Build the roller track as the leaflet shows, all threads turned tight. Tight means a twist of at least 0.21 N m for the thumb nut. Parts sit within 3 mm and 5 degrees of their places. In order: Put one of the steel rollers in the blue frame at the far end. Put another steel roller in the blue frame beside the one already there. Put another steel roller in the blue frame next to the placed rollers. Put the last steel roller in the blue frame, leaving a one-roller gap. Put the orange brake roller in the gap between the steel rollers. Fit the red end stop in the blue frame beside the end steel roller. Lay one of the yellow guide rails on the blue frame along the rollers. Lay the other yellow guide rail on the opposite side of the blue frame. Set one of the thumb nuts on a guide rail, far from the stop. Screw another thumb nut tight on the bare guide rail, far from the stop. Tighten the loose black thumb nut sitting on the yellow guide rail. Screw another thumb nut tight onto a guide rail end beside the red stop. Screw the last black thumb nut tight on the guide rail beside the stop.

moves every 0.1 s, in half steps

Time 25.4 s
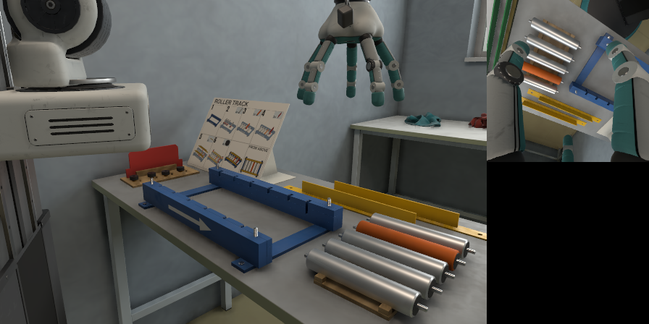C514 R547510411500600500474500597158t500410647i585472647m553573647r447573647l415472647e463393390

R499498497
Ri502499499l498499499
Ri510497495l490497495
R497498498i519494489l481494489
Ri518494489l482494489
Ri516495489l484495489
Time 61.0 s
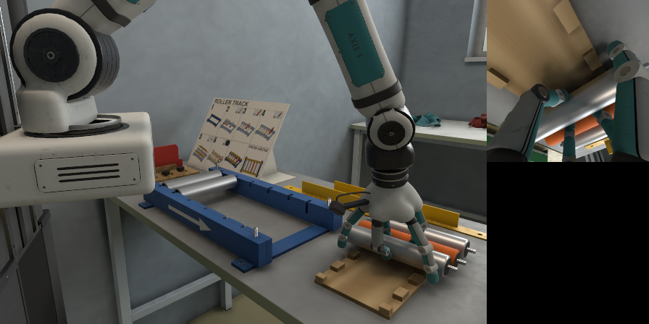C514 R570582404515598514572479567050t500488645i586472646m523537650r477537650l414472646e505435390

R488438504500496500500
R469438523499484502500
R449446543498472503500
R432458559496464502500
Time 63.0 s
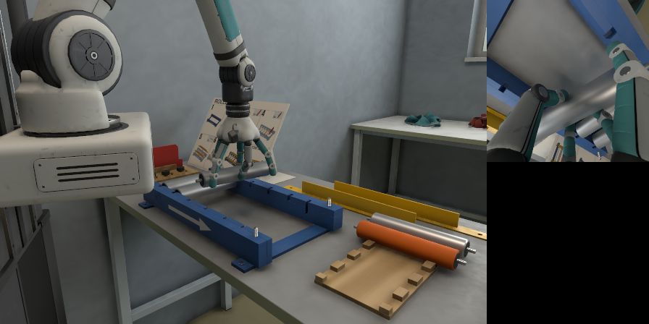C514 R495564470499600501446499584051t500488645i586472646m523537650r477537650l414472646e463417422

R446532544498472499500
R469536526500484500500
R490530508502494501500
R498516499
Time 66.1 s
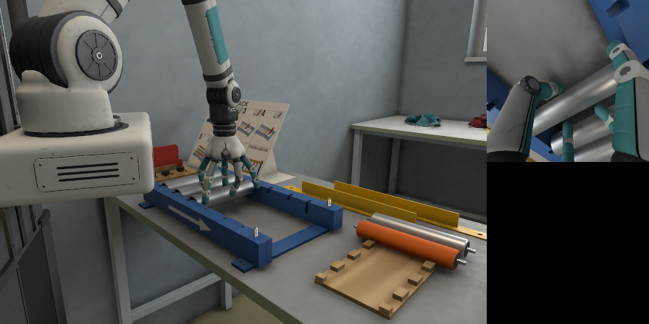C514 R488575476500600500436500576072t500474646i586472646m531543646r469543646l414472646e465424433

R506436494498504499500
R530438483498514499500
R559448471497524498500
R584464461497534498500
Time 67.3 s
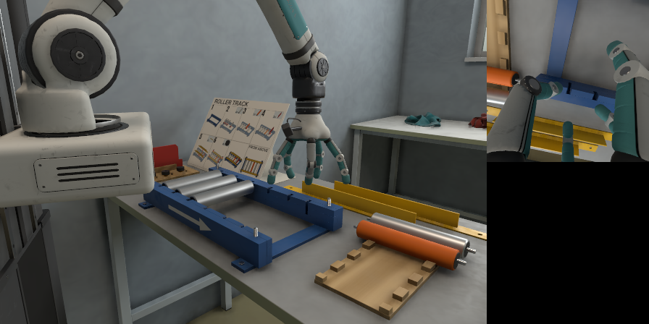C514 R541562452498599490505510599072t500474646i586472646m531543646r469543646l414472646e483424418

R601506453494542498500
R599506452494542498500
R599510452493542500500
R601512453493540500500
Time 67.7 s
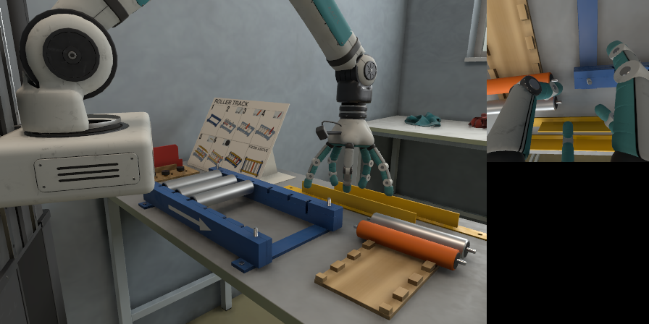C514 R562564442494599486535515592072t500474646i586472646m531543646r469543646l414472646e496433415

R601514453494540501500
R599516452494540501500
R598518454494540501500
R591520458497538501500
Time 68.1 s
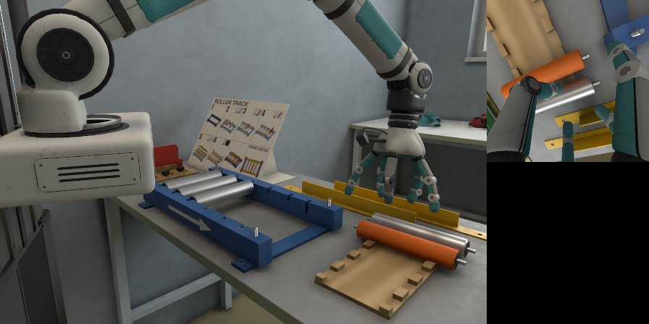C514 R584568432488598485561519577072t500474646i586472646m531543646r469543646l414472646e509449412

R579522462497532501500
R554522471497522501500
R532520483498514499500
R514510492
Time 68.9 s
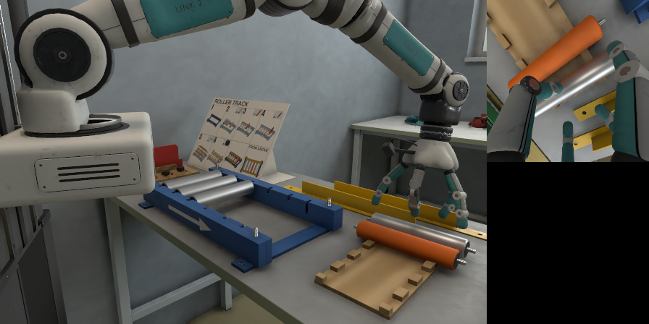C514 R594573427485598485572521566072t500474646i586472646m531543646r469543646l414472646e518463409

hold
Rt500498500m495493500r505493500
hold
Rt500498500m495493500r505493500
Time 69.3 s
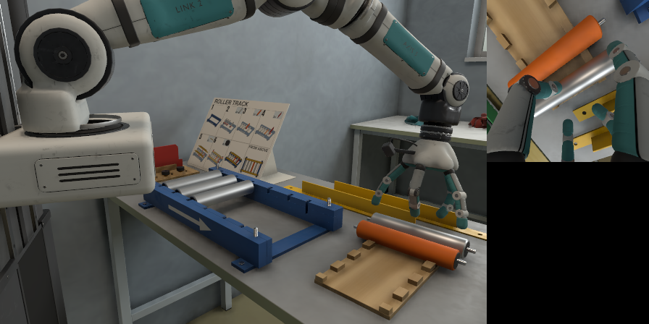C514 R594573427485598485572521566064t500472646i586472646m527538647r473538647l414472646e518464409

hold
hold
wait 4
R498508496
R496518495
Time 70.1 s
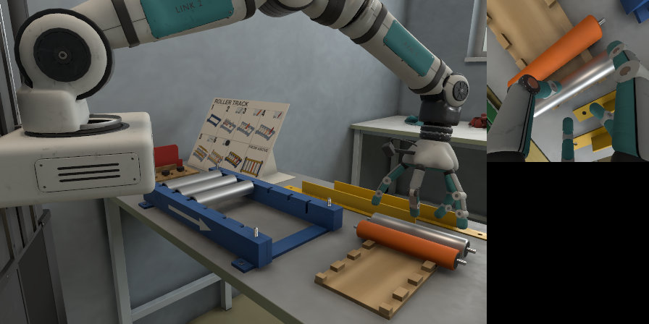C514 R594573427485598485572521566061t500472646i586472646m525535647r475535647l414472646e518464409

R496522495
R495522497
R494528494
R493534493
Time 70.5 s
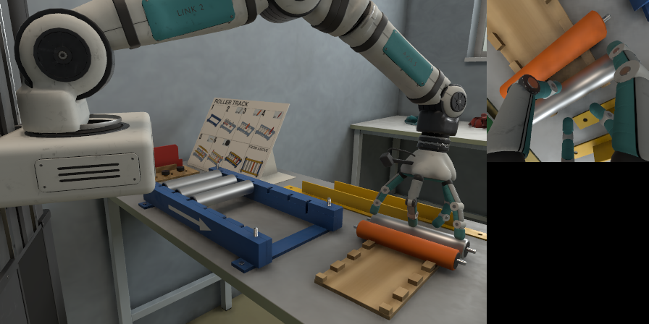C514 R594579426485598485572521566061t500472646i586472646m525535647r475535647l414472646e519467409

R493532493
R494526494
R496514495
R498504496
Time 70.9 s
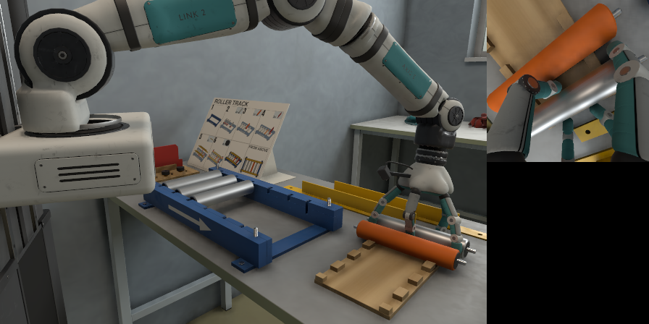C514 R593585425485598485572521566061t500472646i586472646m525535647r475535647l414472646e519469409

hold
hold
Rt500508501m496494500r504494500
Rm497496502r503496502
Rt500507501m497496501r503496501
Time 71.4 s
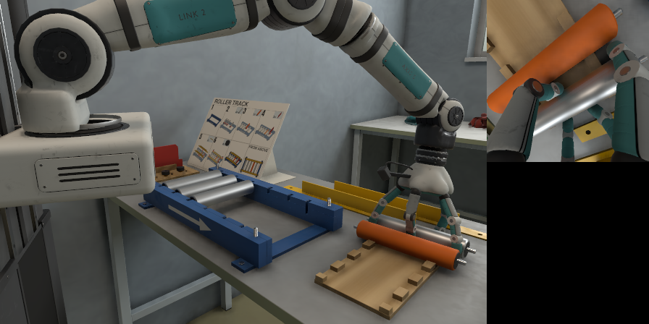C514 R593585425485598485572521566052t500476648i586472646m523532648r477532648l414472646e519469409

R498498499t500508501m497495501r503495501
Rt500508500m496494499r505494499
Rt500509500m495494500r505494500
Rt500514496m495493499r505493499
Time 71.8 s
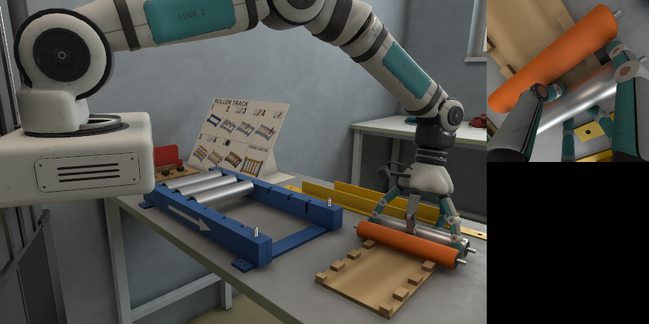C514 R593585425485598485572521566045t500478651i586472646m520529648r480529648l414472646e519469409

Rt500520491m496493499r504492499
Rt500522488m496491498r503491498
hold
Rt500521488
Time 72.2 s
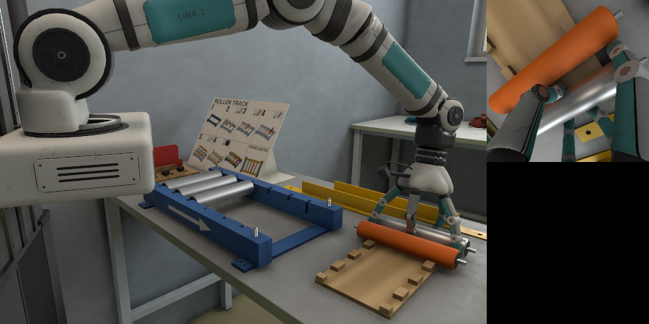C514 R592585425485598485572521566044t500480650i586472646m519530649r481530649l414472646e519469409

Rt500521488
R500498500
R500484500
R500466500
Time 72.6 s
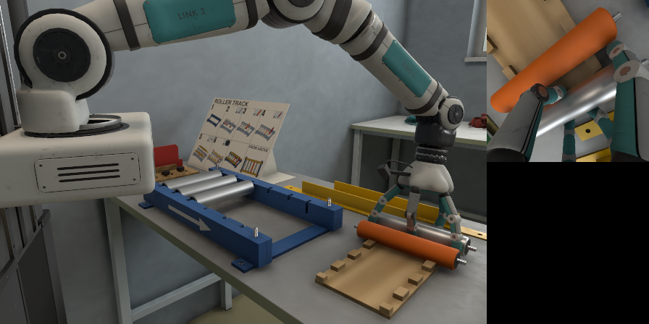C514 R593583426485598486572521567045t500482649i586472646m519532650r480532650l414472646e519468409

R496442500501498498500
R485426502501492498500
R457422508503478499500
R430430517504464498500
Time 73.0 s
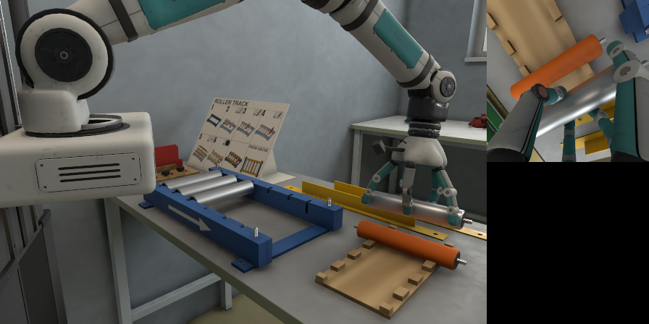C514 R587569427487598485564519574046t500483648i586472646m519533650r480532650l414472646e514455409

R412444522505454496500
R401458525507450497500
R398472525507448500500
R397478524507446500500
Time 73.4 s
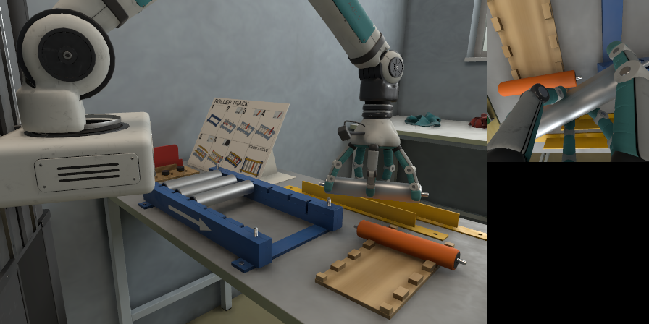C514 R566562433495599487532514594046t500483648i586472646m519533650r480532650l414472646e500435410

R397484524507446500500
R396488526508446498500
R396492526507446500500
R397496524508446503500
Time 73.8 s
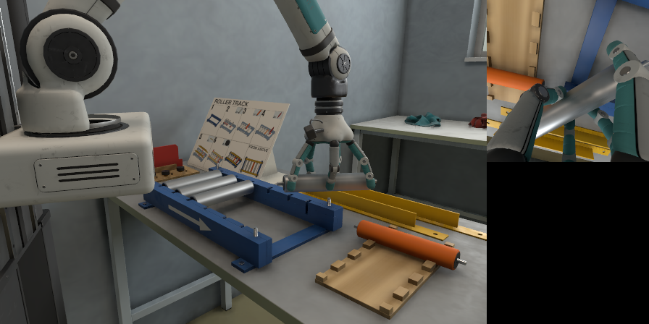C514 R544560440501600491492509599046t500483648i586472646m519533650r480532650l414472646e485423411

R397500524508446503500
R397506524508446503500
R397512524507446504500
R401518525508448505500
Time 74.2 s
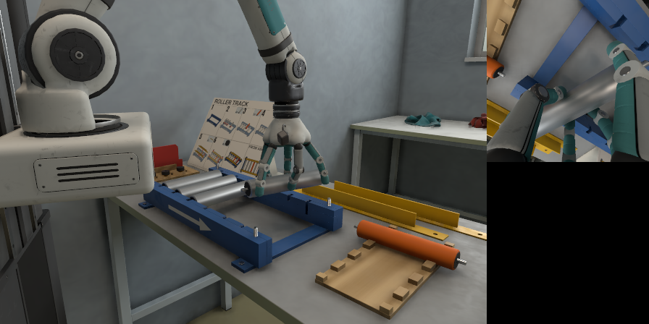C514 R522562446502600497453504588046t500483648i586472646m519533650r480532650l414472646e475417411

R416530520507456504500
R434540515505466503500
R461540509502480504500
R486530500
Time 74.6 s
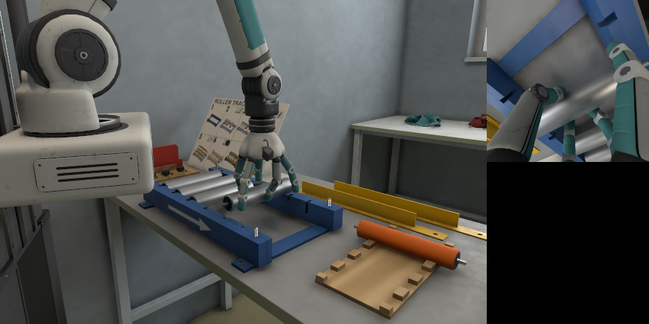C514 R511571449500600499435500576046t500483648i586472646m519533650r480532650l414472646e473418416

R497516498502498501500
hold
hold
R499496497
hold
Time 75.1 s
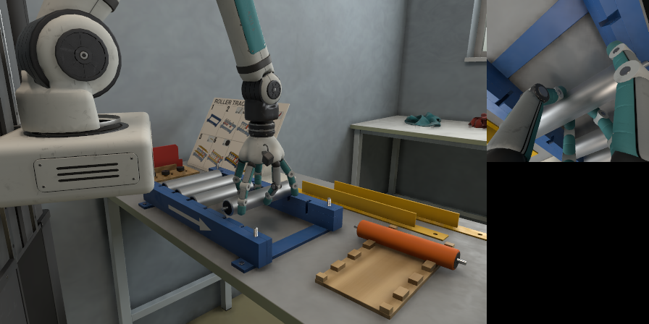C514 R511572449500600500435500576046t500483648i586472646m519533650r480532650l414472646e475420417

R502502497
R503508495
R502512497
R500512496
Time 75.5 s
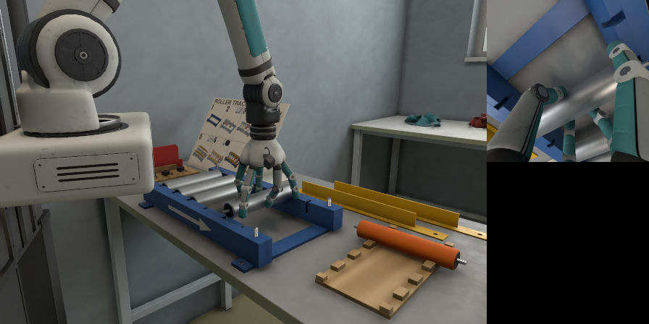C514 R511575449500600500435500576046t500483648i586472646m519533650r480532650l414472646e477421418

R499514497
R499518497
R498520499
R499516497
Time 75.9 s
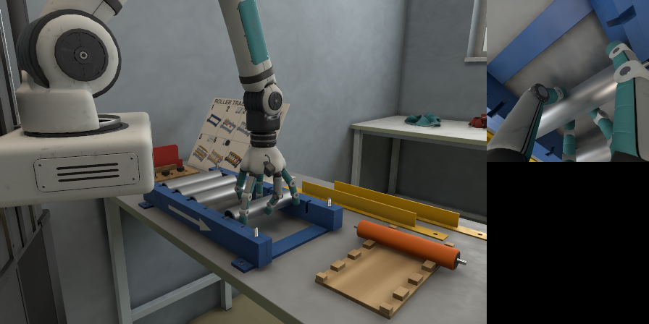C514 R512579449500600500435500576046t500483648i586472646m519533650r480532650l414472646e479423420

hold
R499498497
hold
hold
Rt500493499m505508501r495508501
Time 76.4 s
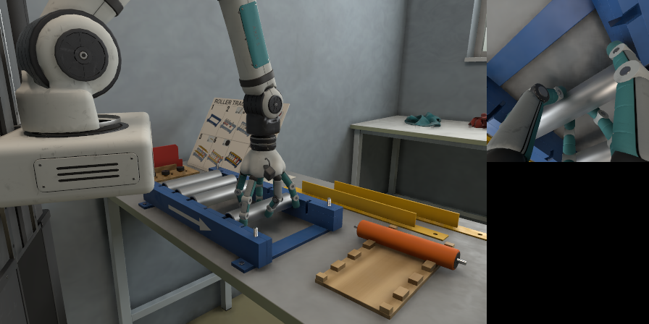C514 R511580449500600500435500576046t500483648i586472646m519533650r480532650l414472646e480424421

hold
Rt500493499m506508501r494508501
R498500499t500493498m505505499r495505499
Rt500494500m505503498r495503498
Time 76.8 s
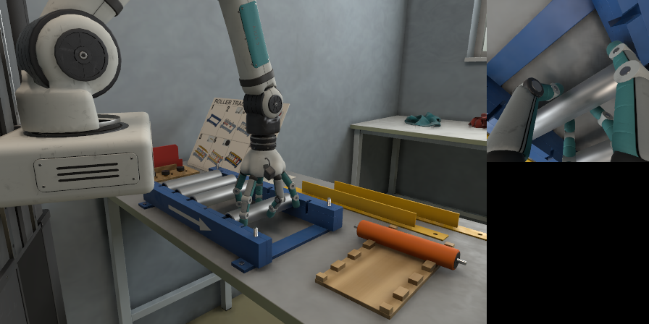C514 R511580449500600500435500576063t500476646i586472646m524541651r475540651l414472646e480424421

Rt500497500m506502498r495503498
Rm505502498r495503498
Rt500501500m504502498r497502498
hold
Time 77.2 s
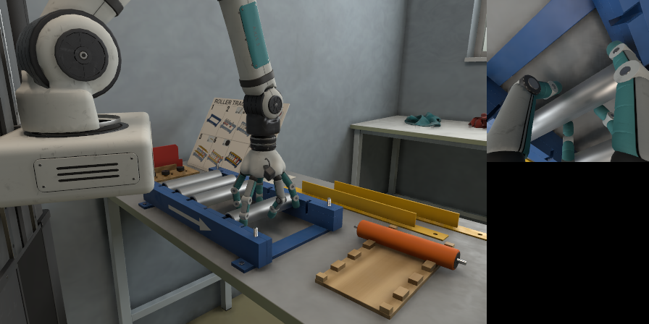C514 R511580449500600500435500576072t500473646i586472646m530542648r470543648l414472646e480424421

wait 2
Rm500500499
R499496497
R499482497
R499464497
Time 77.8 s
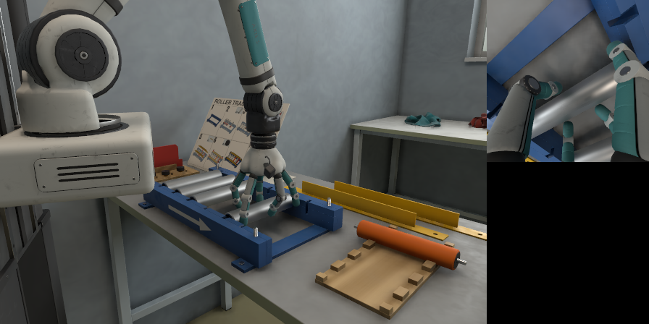C514 R512578449500600500435500576073t500473646i586472646m531543646r469543647l414472646e479424420

R499446497
R503438495500504500500
R524442485500518500500
R552452471500532500500
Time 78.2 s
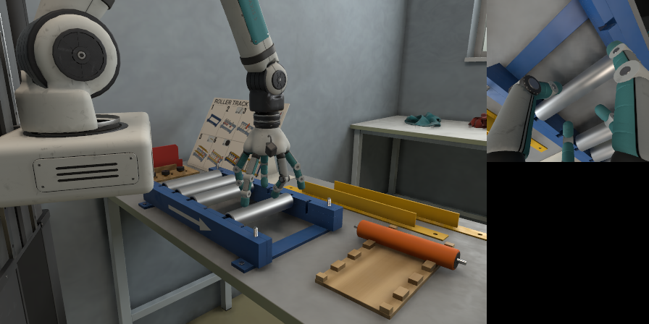C514 R515566447500600500442500581073t500473646i586472646m531543646r469543647l414472646e473417413

R575468460500546500500
R588484454500556500500
R595498451500560500500
R595504451498562499500
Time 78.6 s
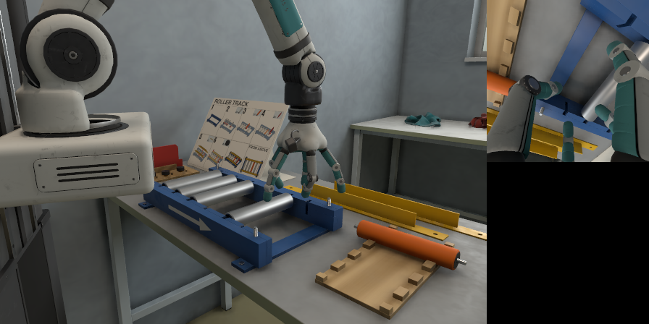C514 R534563437500600501480499598073t500473646i586472646m531543646r469543647l414472646e479418408

R595508451498562499500
R595510451498560499500
R593512450500560500500
R593514450501560498500
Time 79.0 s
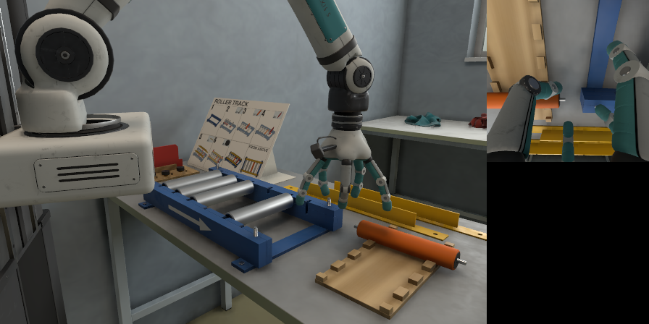C514 R555566427499600500525500597073t500473646i586472646m531543646r469543647l414472646e491425404

R593516450499560497500
R591518454498558499500
R585518457498554499500
R572518461499546497500
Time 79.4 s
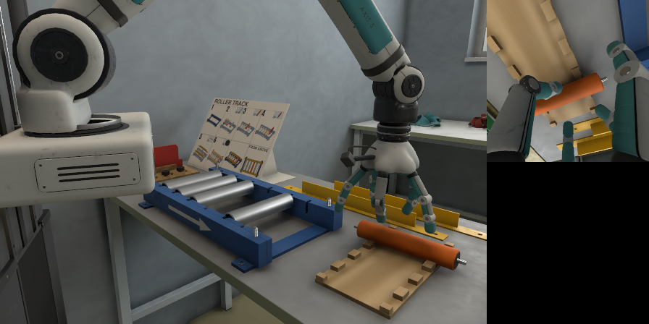C514 R574570417499600500562501578073t500473646i586472646m531543646r469543647l414472646e502435400

R552514471501534498500
R532510483501522498500
R515504491
R503500495498504499500
